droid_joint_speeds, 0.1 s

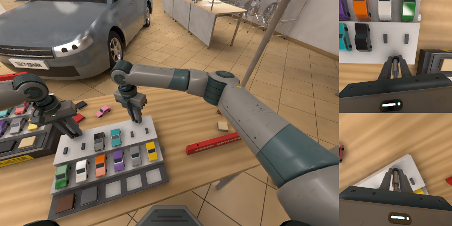R joints 81 -5 -84 82 80 -95 108, 549 164 83, 0 0 -100, -37 -93 0, 25. L joints 84 76 -91 121 86 -85 -108, 464 430 83, -1 -1 -100, -45 89 0, 25. Torso joints 672. Base. Head 0 48. Camera 134 1 595, 67 0 -75, 0 -100 0

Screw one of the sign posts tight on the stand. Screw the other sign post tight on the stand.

[-0.10, -0.01, 0.11, 0.00, -0.12, -0.10, 2.04, 1.00, 0.00, 0.01, -0.03, 0.03, -0.05, 0.04, -2.00, 1.00, 0.007, 0.000, 0.000, 0.00, 0.00, 0.00]
